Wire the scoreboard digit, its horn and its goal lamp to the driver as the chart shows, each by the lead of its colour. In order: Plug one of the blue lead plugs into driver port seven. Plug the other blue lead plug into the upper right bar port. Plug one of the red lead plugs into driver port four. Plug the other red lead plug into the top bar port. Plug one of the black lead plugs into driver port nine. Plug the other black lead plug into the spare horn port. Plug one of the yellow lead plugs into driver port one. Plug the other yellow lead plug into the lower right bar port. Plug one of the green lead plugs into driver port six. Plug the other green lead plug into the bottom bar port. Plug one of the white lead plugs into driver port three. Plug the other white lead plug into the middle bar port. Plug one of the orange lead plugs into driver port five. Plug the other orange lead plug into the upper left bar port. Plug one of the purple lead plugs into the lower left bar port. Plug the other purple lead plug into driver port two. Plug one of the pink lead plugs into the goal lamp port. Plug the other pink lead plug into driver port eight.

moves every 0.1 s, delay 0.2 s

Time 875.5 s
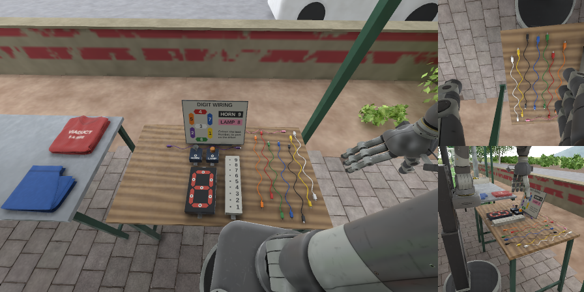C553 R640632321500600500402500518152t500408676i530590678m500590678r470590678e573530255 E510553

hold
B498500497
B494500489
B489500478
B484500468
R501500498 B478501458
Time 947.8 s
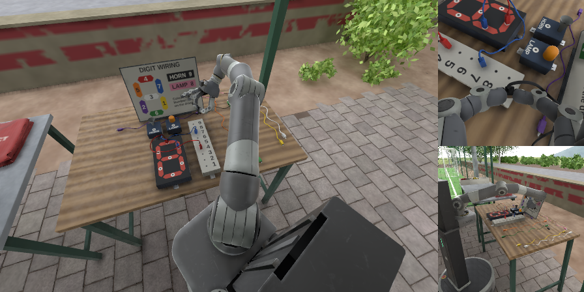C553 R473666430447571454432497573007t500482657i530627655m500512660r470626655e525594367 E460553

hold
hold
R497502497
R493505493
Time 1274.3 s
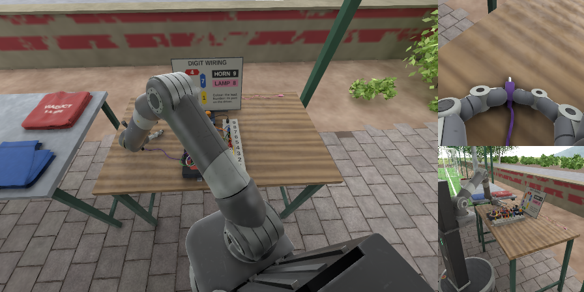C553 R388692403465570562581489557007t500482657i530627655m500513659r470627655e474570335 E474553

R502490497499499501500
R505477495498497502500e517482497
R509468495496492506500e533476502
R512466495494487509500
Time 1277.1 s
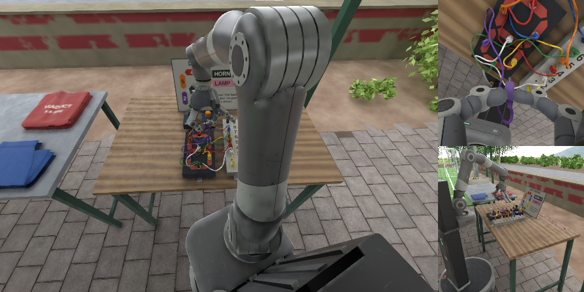C553 R495637370504596472584511553007t500482657i530626655m500512659r470625657e521531303 E474553

R548514487484510485500e506512528
R539525488484510486500e506516536
R524536491485510488500
R512541494486509490500
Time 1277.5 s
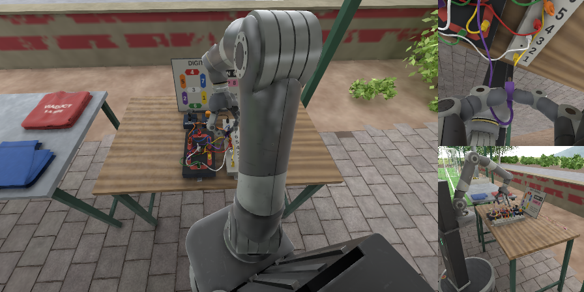C553 R515643364517585450593503537007t500482657i530626655m500512659r470625657e523536314 E474553

R506538496488507492500
R503532497492505495500
R502525497
R501517499500501499500
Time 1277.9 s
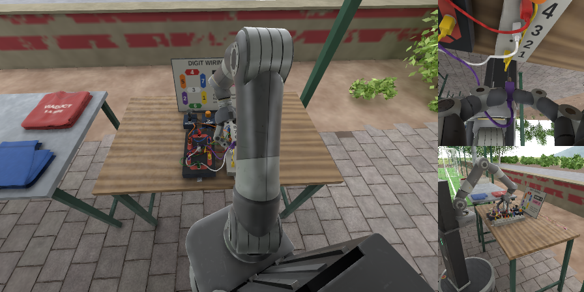C553 R519659361520572433597498526007t500482657i530626655m500512659r470625657e522547332 E474553

R500507499
hold
hold
R496504500
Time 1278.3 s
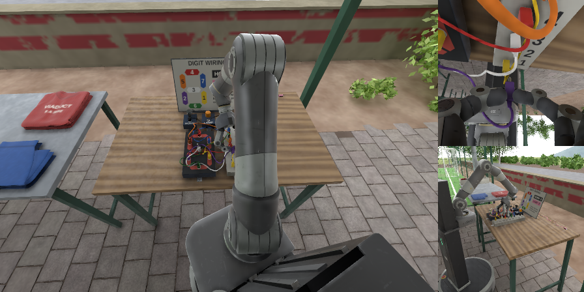C553 R519664361520572433597497525007t500482657i530626655m500512659r470625657e522549334 E474553

R491509500
R491515500500499500500
R494519500
R496519500
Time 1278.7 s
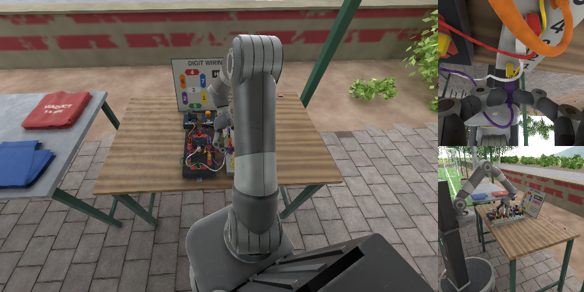C553 R517668361520572433597497525007t500482657i530626655m500512659r470625657e521551336 E474553

R498518500
R500514500
R500510500
R500505500
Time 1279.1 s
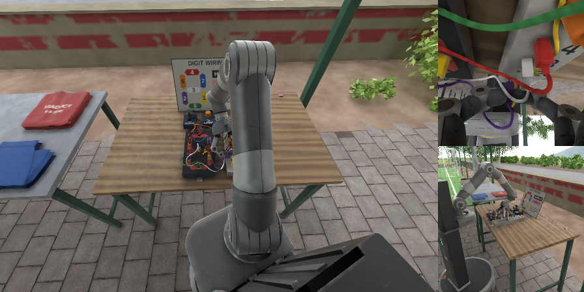C553 R516676361520571433597497526007t500482657i530626655m500512659r470625657e520555340 E474553

R501501500
R508499500e507499499
R514499501
R510500501
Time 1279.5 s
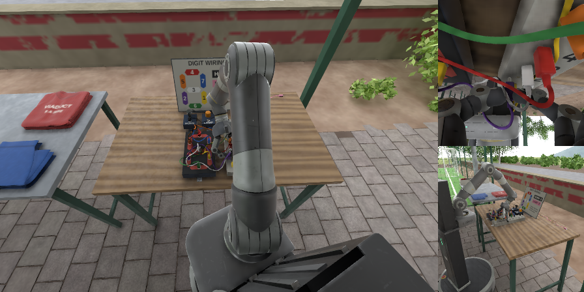C553 R517677361520572433597497526007t500482657i530626655m500512659r470625657e521556341 E474553

R503501500
R501503500
R501505500
R501506499
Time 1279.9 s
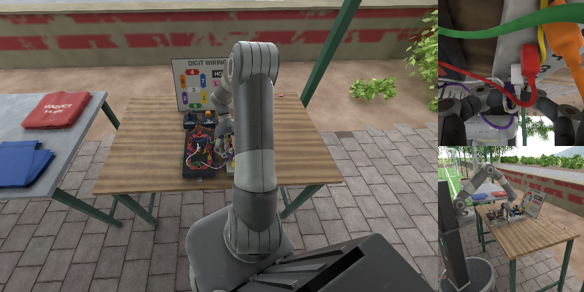C553 R520677361520572433597497526007t500482657i530626655m500512659r470625657e522556341 E474553

R500507499
R500508499
R501509499
R501508499
